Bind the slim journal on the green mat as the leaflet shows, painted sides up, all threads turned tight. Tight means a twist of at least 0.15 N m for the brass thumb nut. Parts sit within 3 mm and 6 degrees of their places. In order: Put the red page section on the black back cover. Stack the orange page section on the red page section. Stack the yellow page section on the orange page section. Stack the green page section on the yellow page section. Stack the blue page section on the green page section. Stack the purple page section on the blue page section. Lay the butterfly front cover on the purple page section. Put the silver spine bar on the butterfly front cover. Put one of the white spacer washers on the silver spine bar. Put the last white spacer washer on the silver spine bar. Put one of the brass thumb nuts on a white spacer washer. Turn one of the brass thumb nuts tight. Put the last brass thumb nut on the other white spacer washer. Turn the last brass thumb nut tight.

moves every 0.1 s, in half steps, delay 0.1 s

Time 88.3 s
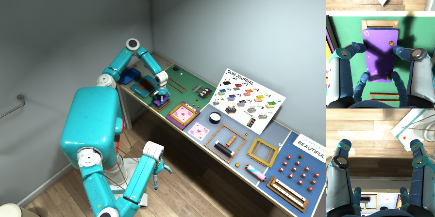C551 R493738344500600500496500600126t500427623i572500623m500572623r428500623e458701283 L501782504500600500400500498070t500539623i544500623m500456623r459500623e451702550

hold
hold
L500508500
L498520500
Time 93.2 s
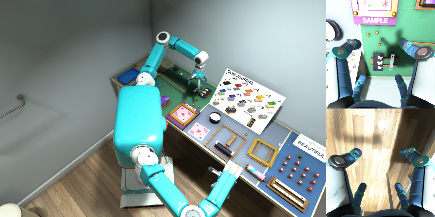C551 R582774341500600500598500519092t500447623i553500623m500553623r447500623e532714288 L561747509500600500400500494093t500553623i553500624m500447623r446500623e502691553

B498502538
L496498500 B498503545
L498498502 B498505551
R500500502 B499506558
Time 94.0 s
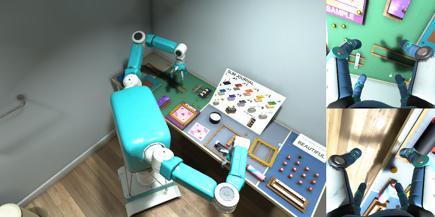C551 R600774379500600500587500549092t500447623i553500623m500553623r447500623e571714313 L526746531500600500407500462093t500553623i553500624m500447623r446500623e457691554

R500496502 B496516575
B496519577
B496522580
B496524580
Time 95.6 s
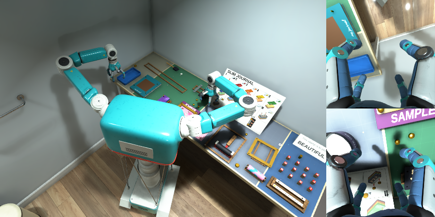C551 R582774497500600500512500599092t500447623i553500623m500553623r447500623e618714434 L415747528500600500476500403093t500553623i553500624m500447623r446500623e356691484

L504496500 B505556521
R500498498 B504557516
R500496498 L500498500 B503558515
B502559515
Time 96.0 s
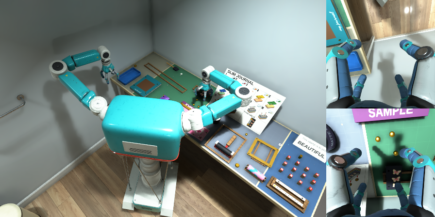C551 R576774507500600500504500600092t500447623i553500623m500553623r447500623e617714447 L408747524500600500484500401093t500553623i553500624m500447623r446500623e352691476

B502559513
B502560513
hold
hold
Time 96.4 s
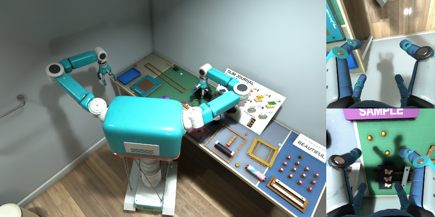C551 R573774511500600500500500600092t500447623i553500623m500553623r447500623e616714453 L404747522500600500487500401093t500553623i553500624m500447623r446500623e350691472

hold
L502496496
hold
R500498498
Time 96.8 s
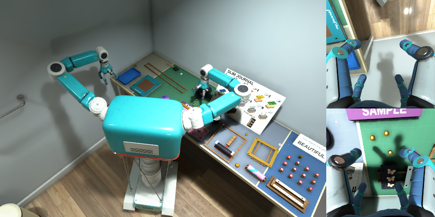C551 R575774509500600500502500600092t500447623i553500623m500553623r447500623e617714450 L406747523500600500485500401093t500553623i553500624m500447623r446500623e351691474

hold
hold
hold
hold
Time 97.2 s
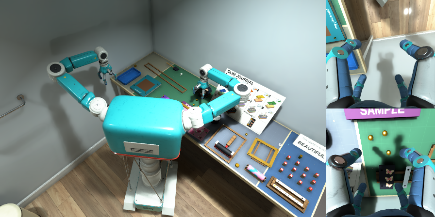C551 R574774510500600500501500600092t500447623i553500623m500553623r447500623e617714451 L405747523500600500487500401093t500553623i553500624m500447623r446500623e351691473

R506498524 B500500500
R517498553
R531498569
R556498563 L504496498
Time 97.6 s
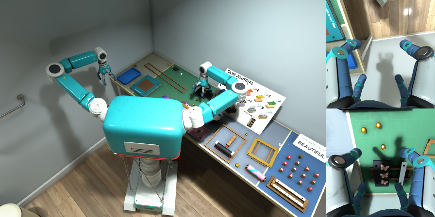C551 R577774520500600500500500600092t500447623i553500623m500553623r447500623e614716457 L404747522500600500487500401093t500553623i553500624m500447623r446500623e350691472

R569516550500502500500 L506496501500502500500
R567532530
R541542514502500500500 L498498496500500500500
R515544507 L497498494
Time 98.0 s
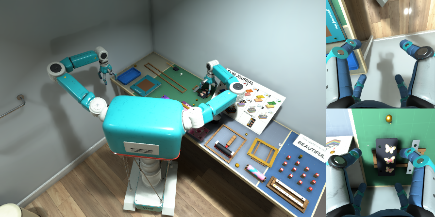C551 R590780527500600500501500600092t500447623i553500623m500553623r447500623e613720458 L405747523500600500486500401093t500553623i553500624m500447623r446500623e351691474

R502530504
R498508502 L498498498
hold
hold
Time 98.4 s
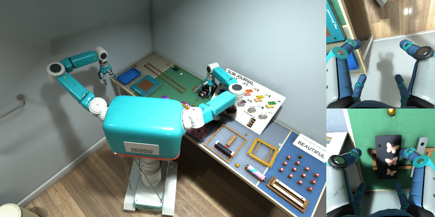C551 R590785528500600500501500600092t500447623i553500623m500553623r447500623e613722459 L405747523500600500486500401093t500553623i553500624m500447623r446500623e351691473

hold
hold
hold
R502496498
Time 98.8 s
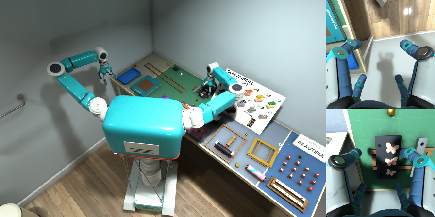C551 R590785528500600500501500600092t500447623i553500623m500553623r447500623e613722459 L405747523500600500486500401093t500553623i553500624m500447623r446500623e351691473

hold
hold
hold
R490514505500496500500
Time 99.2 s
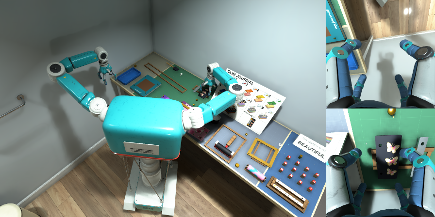C551 R590784528500600500501500600092t500447623i553500623m500553623r447500623e613722459 L405747523500600500486500401093t500553623i553500624m500447623r446500623e351691473

R483530514500494500500
R485534515
R491528511500496500500t500506500i497500500m500497500r503500500
R494526505t500513500i489500500m500489500r511500500e493506509
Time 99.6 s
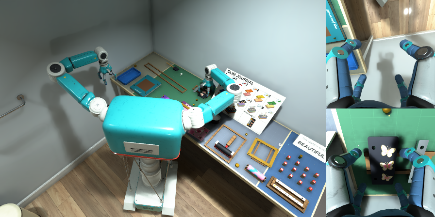C551 R588791531500600500498500600091t500448624i552500623m500552623r447500623e610726463 L405747523500600500486500401093t500553623i553500624m500447623r446500623e351691473

R496522500i489500500m500489500r511500500e496506504
R498510498i489500500m500489500r511500500
R500502498t500504500i495500500m500495500r510500500
Rt500504500i495500500m500495500r505500500
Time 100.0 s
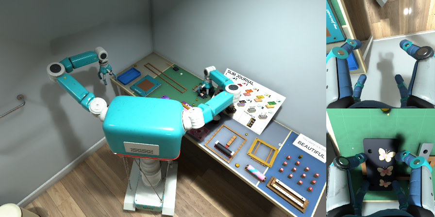C551 R587794531500600500497500600070t500459624i543500624m500542624r457500624e610726463 L405747523500600500486500401093t500553623i553500624m500447623r446500623e351691473

Rt500505500i499500500m500499500r500500499
Rt500505499i492500499m500492499r508500499
R502502498t500515496i477500495m500477495r523500495
Rt500525491i464500487m500464487r536500487
Rt500528490i461500485m500461485r539500485
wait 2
R502484498500496500500
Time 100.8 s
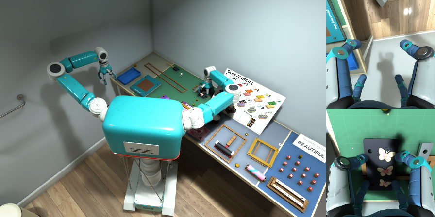C551 R587794531500600500497500600069t500460623i543500624m500542624r457500623e610726463 L405747523500600500486500401093t500553623i553500624m500447623r446500623e351691473

R500464498500486500500
R498434498500460500500
R496420496500436500500
R483424490500422500500
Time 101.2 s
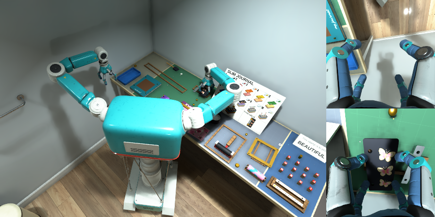C551 R587783531500600500470500595069t500460623i543500624m500542624r457500623e611722462 L405747523500600500486500401093t500553623i553500624m500447623r446500623e351691473

R464440481500416498500e502470498
R439460473500412498500
R420480465500412500500
R410496460500412500500
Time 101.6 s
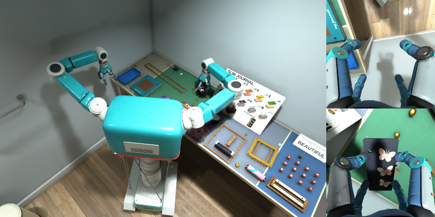C551 R575774526500600500419500558069t500460623i543500624m500542624r457500623e611717462 L405747523500600500486500401093t500553623i553500624m500447623r446500623e351691473

R408500458500412500500
R408500458498414500500
R408500458498414500500e480498526
R406502459500412500500
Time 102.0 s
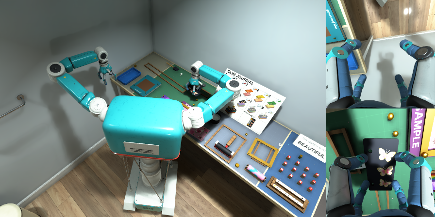C551 R555775517500600500400500496069t500460623i543500624m500542624r457500623e607718466 L405747523500600500486500401093t500553623i553500624m500447623r446500623e351691473

R406500457500414500500
R406500457500414500500
R406500459500414500500
R406500459500412500500
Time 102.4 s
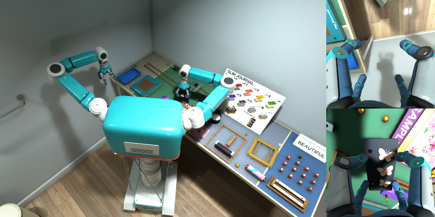C551 R534776508500600500423500436069t500460623i543500624m500542624r457500623e599720475 L405747523500600500486500401093t500553623i553500624m500447623r446500623e351691473

R408500458500414500500
R408500458500414500500
R410500460500416500500e430500543
R425500467500430500500
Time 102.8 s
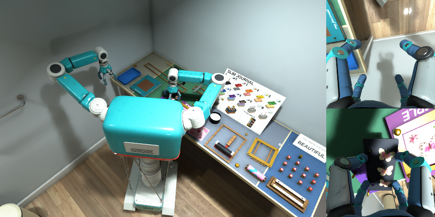C551 R515776499500600500478500403069t500460623i543500624m500542624r457500623e586721484 L405747523500600500486500401093t500553623i553500624m500447623r446500623e351691473

R447500475500450500500
R472500484498474500500
R491498495500492500500
hold
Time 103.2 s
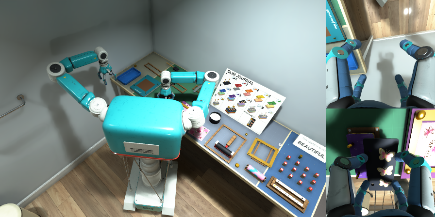C551 R507777496500600500501500400069t500460623i543500624m500542624r457500623e579721488 L405747523500600500486500401093t500553623i553500624m500447623r446500623e351691473

hold
R485498513500498500500
R471500529
R465502533500498500500
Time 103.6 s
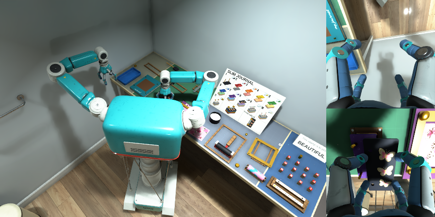C551 R504777499500600500502500400069t500460623i543500624m500542624r457500623e576722489 L405747523500600500486500401093t500553623i553500624m500447623r446500623e351691473

R471504531500498500500
R482506518500498500500
R493508507
R498508500
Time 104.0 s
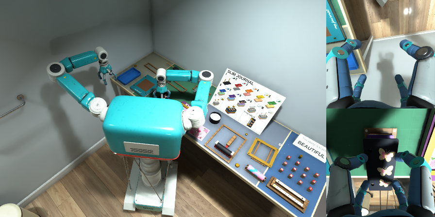C551 R500779504500600500504500400069t500460623i543500624m500542624r457500623e571723491 L405747523500600500486500401093t500553623i553500624m500447623r446500623e351691473

R500506498
R500506498
R500504498
hold
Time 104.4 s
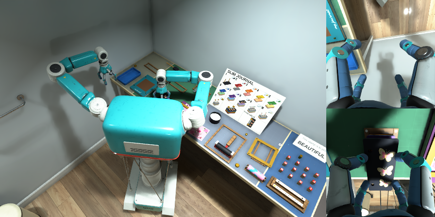C551 R500781504500600500504500400069t500460623i543500624m500542624r457500623e571724491 L405747523500600500486500401093t500553623i553500624m500447623r446500623e351691473

hold
R500498498
hold
hold
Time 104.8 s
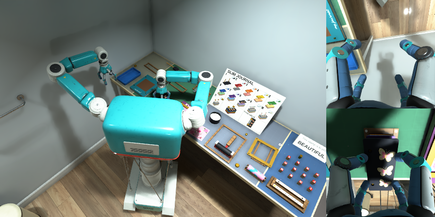C551 R500781504500600500504500400069t500460623i543500624m500542624r457500623e571724491 L405747523500600500486500401093t500553623i553500624m500447623r446500623e351691473

R502502500
R502508502
R498506500
R494502497
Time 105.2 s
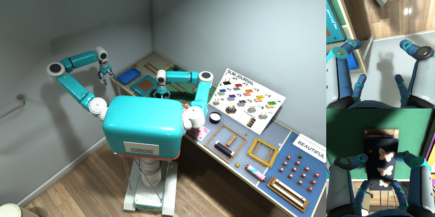C551 R500782504500600500504500400069t500460623i543500624m500542624r458500623e571725491 L405747523500600500486500401093t500553623i553500624m500447623r446500623e351691473

R499500494
R504498496
R502500500
R498500502500498500500
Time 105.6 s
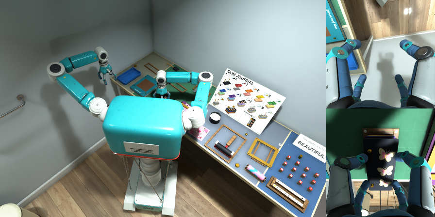C551 R500783504500600500504500400069t500460623i543500624m500542624r458500623e571725491 L405747523500600500486500401093t500553623i553500624m500447623r446500623e351691473

R496500498
R497498492500500500500
R499498494
R500500498
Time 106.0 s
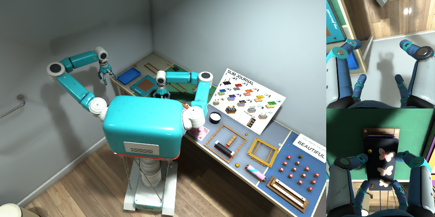C551 R500783503500600500504500400069t500460623i543500624m500542624r458500623e571726491 L405747523500600500486500401093t500553623i553500624m500447623r446500623e351691473

hold
hold
hold
R500502498
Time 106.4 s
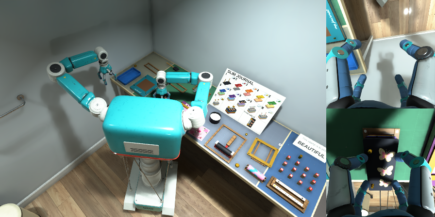C551 R500783503500600500504500400069t500460623i543500624m500542624r458500623e571726491 L405747523500600500486500401093t500553623i553500624m500447623r446500623e351691473

R500508498
R500510500
R500510500
hold
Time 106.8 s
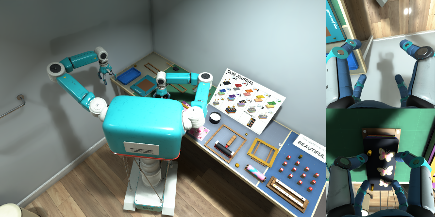C551 R500786504500600500504500400069t500460623i543500624m500542624r458500623e571727491 L405747523500600500486500401093t500553623i553500624m500447623r446500623e351691473

hold
R500498498t500527490
Rt500518495i471500492m500471492r529500492
R500496498t500501499i493500499m500493499r507500499
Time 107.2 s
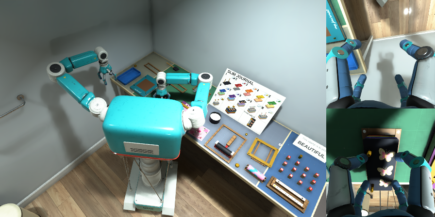C551 R500786504500600499504499400069t500460623i543500624m500542624r457500623e571727491 L405747523500600500486500401093t500553623i553500624m500447623r446500623e351691473

R500494498t500488500i509500500m500509500r491500500
Rt500486500i512500500m500512500r488500500
R500490498t500487500i513500499m500513499r487500500
R500468498t500495499i506500499m500506499r494500499
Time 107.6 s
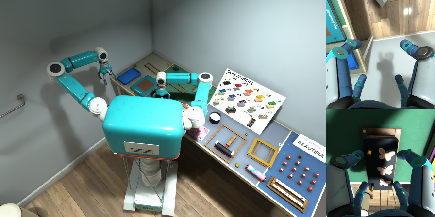C551 R500785503500600500504500400091t500448623i552500624m500552624r448500624e571727491 L405747523500600500486500401093t500553623i553500624m500447623r446500623e351691473

R504446502502506500500t500506500i496500500m500496500r504500500
R521446510500526500500t500515500i488500500m500488500r511500500
R544456520500548500500i488500500m500488500r512500500
R563476528500566502500i488500500m500488500r512500500
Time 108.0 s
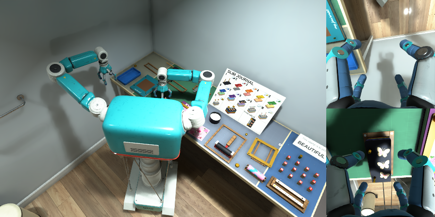C551 R505775506500600500485500401073t500458623i545500623m500544623r455500623e575721489 L405747523500600500486500401093t500553623i553500624m500447623r446500623e351691473

R571490534500578502500t500507500i488500500m500488500r512500500
R576498535500582500500t500511500i488500500m500488500r512500500e550494475
R574498535500582500500t500512500i488500500m500488500r512500500e548490473
R576498535500584500500t500503499i495500499m500495499r505500499
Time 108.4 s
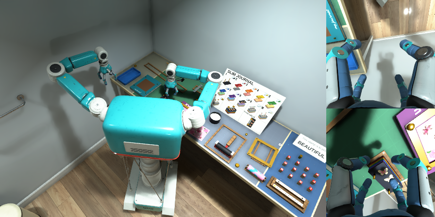C551 R520774514500600500432500426048t500470623i531500623m500531623r468500623e587720484 L405747523500600500486500401093t500553623i553500624m500447623r446500623e351691473

R576498535500584500500t500511496i483500494m500483494r517500494
R576496537500584500500t500502500i497500499m500497499r503500499 L500498498
R576496535500582500500t500510497i487500495m500486495r513500495
R576498535500582500500t500498502i504500503m500504503r496500503
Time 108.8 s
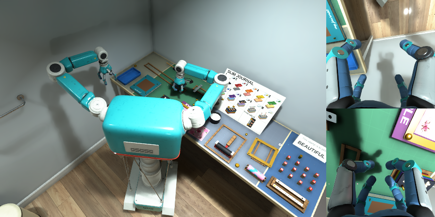C551 R537774522499600500402499481031t500476621i522500620m500521621r478500621e595720478 L405747523500600500486500401093t500553623i553500624m500447623r446500623e351691473

R574498535500582500500t500504499i493500499m500493499r507500499
R574496535500582500500t500496502i506500503m500507503r494500503e519492484
R576496535502582500500
R576496535502582500500
